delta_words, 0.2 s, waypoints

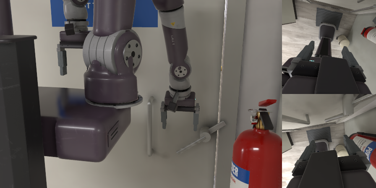R 131 364 985, 6 95 30, 98 0 -19, 94. L -190 170 931, 0 100 0, 98 0 -21, 94. Camera 1436, 0 25 97, 100 0 0

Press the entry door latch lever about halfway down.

done
